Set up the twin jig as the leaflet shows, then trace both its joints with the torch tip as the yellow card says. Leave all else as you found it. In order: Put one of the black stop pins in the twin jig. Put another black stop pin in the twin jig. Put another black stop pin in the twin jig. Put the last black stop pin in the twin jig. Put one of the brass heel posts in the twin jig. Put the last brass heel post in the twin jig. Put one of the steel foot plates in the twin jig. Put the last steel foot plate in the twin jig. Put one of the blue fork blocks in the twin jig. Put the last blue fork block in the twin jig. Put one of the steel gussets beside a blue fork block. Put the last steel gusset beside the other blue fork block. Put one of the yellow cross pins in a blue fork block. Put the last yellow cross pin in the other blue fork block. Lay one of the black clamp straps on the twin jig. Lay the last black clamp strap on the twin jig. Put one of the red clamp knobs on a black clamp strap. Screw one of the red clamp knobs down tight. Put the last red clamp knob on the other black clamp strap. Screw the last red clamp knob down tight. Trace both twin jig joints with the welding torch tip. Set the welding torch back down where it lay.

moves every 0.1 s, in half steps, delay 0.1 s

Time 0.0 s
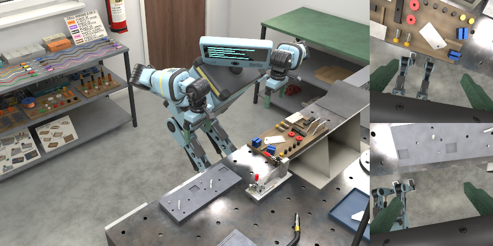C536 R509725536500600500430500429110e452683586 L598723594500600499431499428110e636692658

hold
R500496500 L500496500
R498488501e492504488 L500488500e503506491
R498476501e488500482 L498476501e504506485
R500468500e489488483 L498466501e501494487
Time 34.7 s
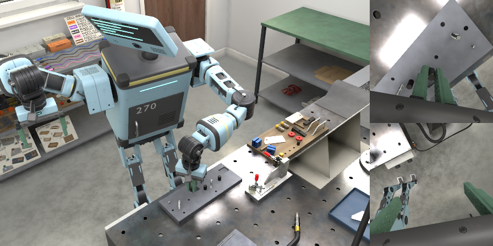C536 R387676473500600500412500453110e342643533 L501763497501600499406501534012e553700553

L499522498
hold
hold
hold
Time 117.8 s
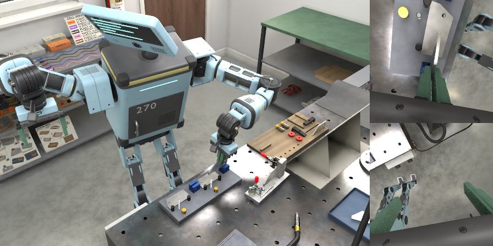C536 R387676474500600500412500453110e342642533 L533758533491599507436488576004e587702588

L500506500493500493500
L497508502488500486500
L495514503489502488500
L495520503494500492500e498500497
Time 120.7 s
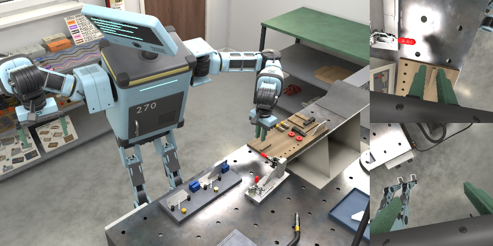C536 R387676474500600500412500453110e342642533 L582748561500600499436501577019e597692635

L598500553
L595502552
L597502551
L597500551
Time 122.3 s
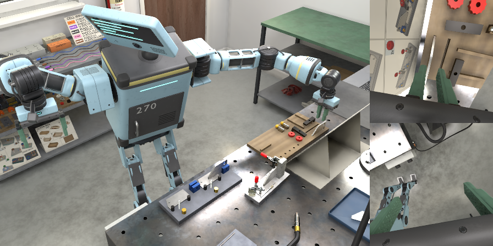C536 R387676473500600500412500453110e342643533 L662756607500600500436500577019e595692645

L506522501
hold
L501500497
hold
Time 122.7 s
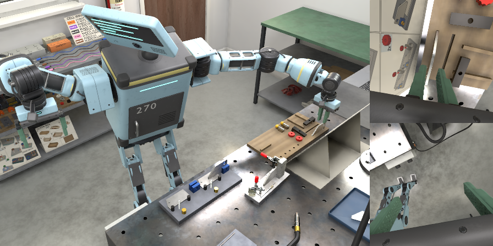C536 R387676474500600500412500453110e342643533 L664760608501600500436500577019e596694642

L501504497
L500516500
L500528500
L500536500
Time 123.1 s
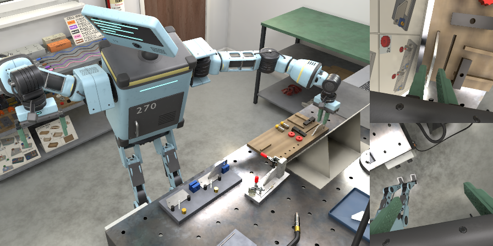C536 R387676473500600500412500453110e342643533 L664762608501600500436500577019e596694642

L499536498
L500528500500498500500
L500516500
hold
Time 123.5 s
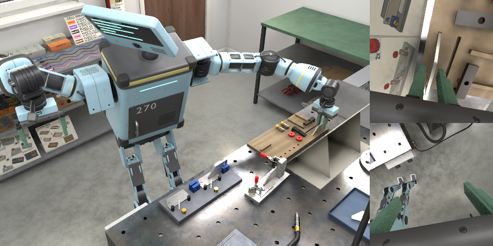C536 R387676473500600500412500453110e342643533 L664769608501600500436500577019e596697640

hold
L500500500500500500481
hold
hold
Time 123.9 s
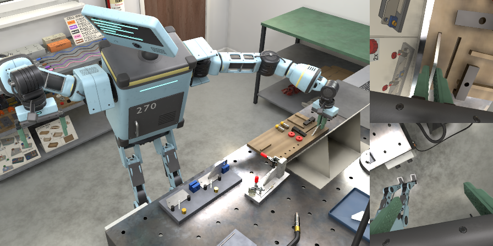C536 R387676473500600500412500453110e342643533 L664769608501600500436500577005e596697640

hold
L500496500
L500480500
L500458500
L500440500
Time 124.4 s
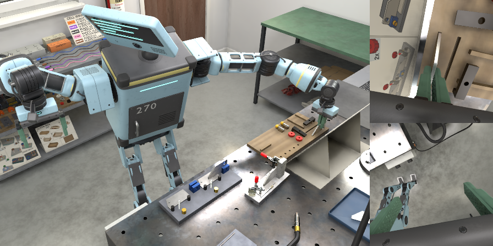C536 R387676473500600500412500453110e342643533 L664768608501600500436500577004e596696640

L497430499
L486432493
L470440484
L446458466501500502500
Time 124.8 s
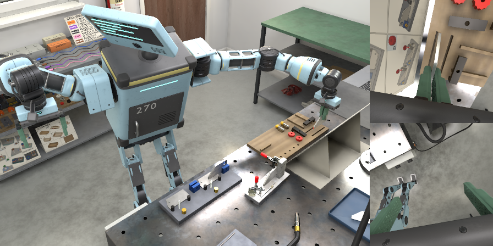C536 R387676473500600500412500453110e342643533 L662752606501600500436500577004e595692646

L423474453
L409482447
L406484445501500504500
L406486445
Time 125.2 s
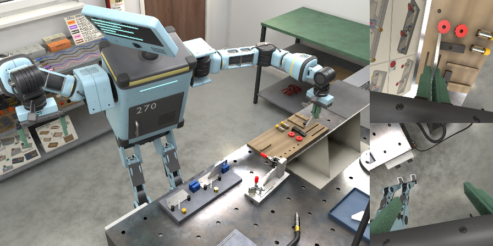C536 R387676473500600500412500453110e342643533 L648747597501600501436500577004e593690652

L407486444
L407488444502500503500
L404488444e506494484
L406490442
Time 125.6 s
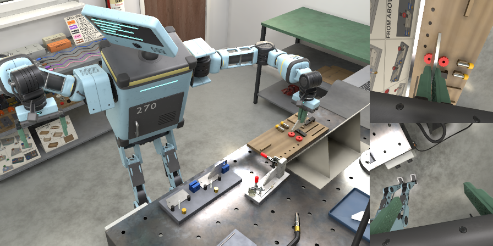C536 R387676474500600500412500453110e342643533 L627744585499600502436498577004e593690652

L406490442499500503500
L406494445501500504500
L407492444502500503500
L407492444502500503500
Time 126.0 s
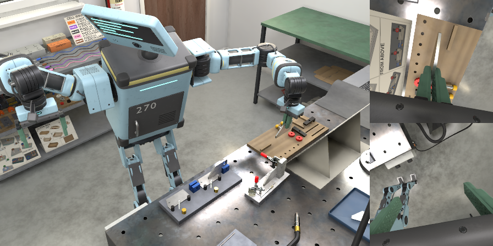C536 R387676473500600500412500453110e342642533 L607742572497600502436497577004e595690647

L406492442e509498446
L404494444e507496435
L406496445501502502500e504500427
L408498446502502503500e501502422
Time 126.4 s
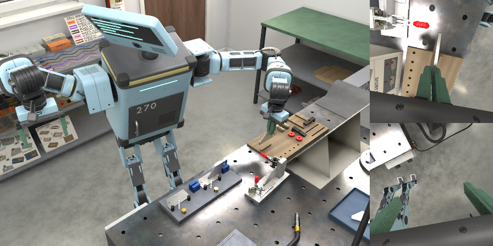C536 R387676473500600500412500453110e342642533 L587741559496600503436495576004e597690634

L407498444e497502420
L406500445499500503500e492504416
L407502444e488504414
L407506444502500503500e482506409
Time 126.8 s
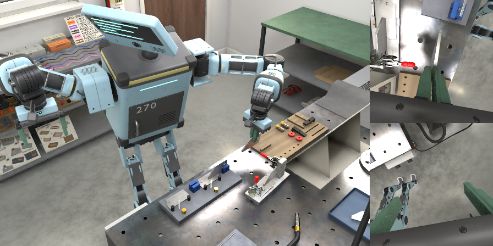C536 R387676473500600500412500453110e342642533 L566740547495600504436494577004e597690616

L407506444e474506407
L407506444e469506410
L406508445499500503500e462506410
L408510446e455506412
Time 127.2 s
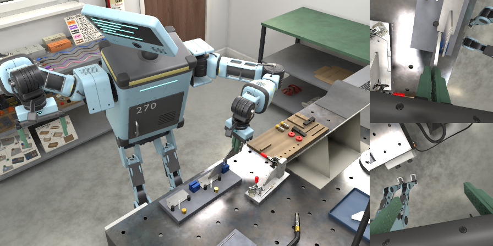C536 R387676473500600500412500453110e342642533 L546742534493600505436492577004e591692595

L408508446501500502500e448506415
L408510446501500502500e443508418
L407510444499500503500e438506421
L407512444e433508425
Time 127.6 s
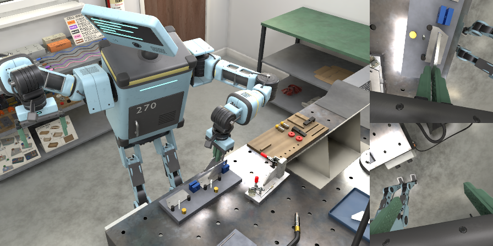C536 R387676474500600500412500453110e342642533 L526744521492599506436490577004e580693576

L408512446501500502500e427508431
L417522452501500502500e429514441
L432534459e439518456
L459540475e462522475
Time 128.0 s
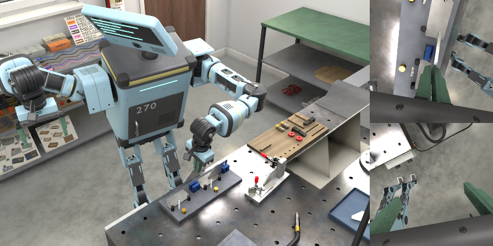C536 R387676473500600500412500453110e342642533 L506748509491599507437489576004e565695560

L483534489e484518494
L499522498e498510501
hold
hold
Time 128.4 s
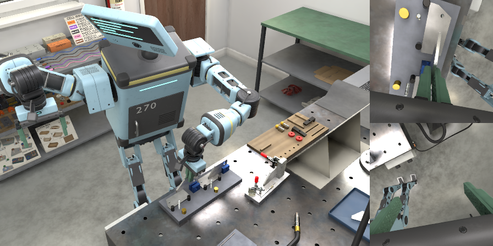C536 R387676473500600500412500453110e342642533 L500755506491599507437489576004e559699557

hold
L500504500
L500510500
L500512500
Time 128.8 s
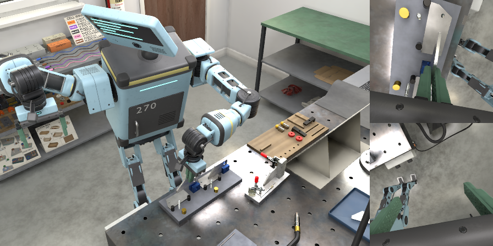C536 R387676473500600500412500453110e342642533 L501756506491599507436489576004e559699557

L502508499
L502504499
L503502498
L500504500494500494500
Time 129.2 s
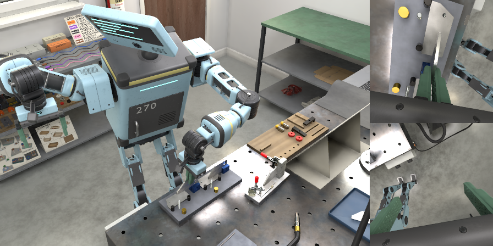C536 R387676473500600500412500453110e342642533 L501758505491599507437489576004e559700557

L497508502488500486500
L493514504488500486500
L495520503493500490500
L498520501
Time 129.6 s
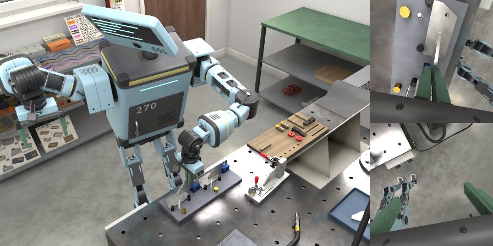C536 R387676474500600500412500453110e342642533 L500760506498600501436498577004e559700557

L500514500
L500510500
L501508502
hold
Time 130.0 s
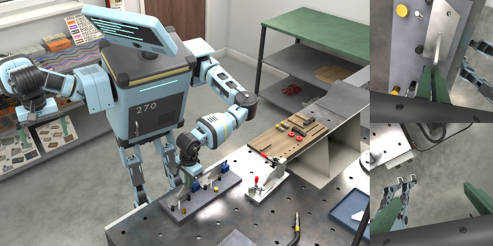C536 R387676473500600500412500453110e342642533 L500764506500600500436500577004e558702556

L500500500
hold
hold
L498500501500500500511
hold
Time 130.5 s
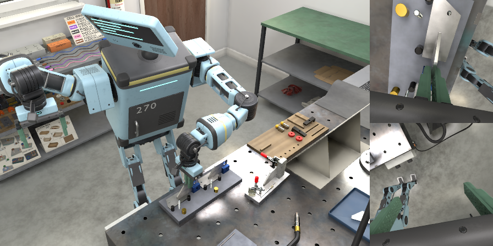C536 R387676473500600500412500453110e342642533 L500764506500600500436500577004e558702556

hold
hold
L500498500
L500480500
L504460502
